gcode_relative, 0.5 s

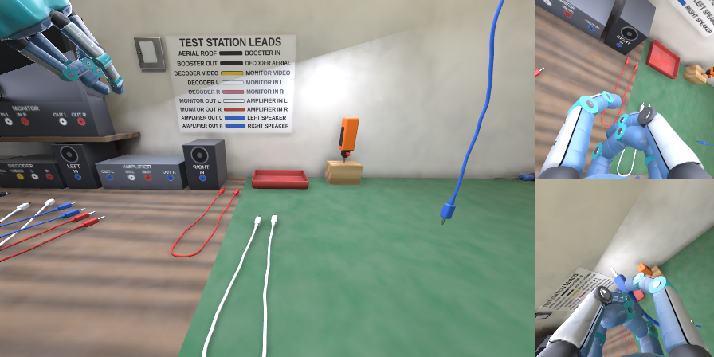R 530 -334 1441, 84 0 -55, -55 -1 -84, 0, tips 0 15 98, 10 0 122, 0 -15 76, -10 0 121. L 472 244 1099, 62 -23 -75, 70 -26 66, 0, tips 0 -15 98, 15 0 123, 0 15 76, -15 0 123. Base. Head 0 20. Camera 170 0 1060, 94 0 -35, 0 -100 0

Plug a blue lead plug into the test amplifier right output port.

T1 G91 G1 X-41.9 Y24.3 Z8.3
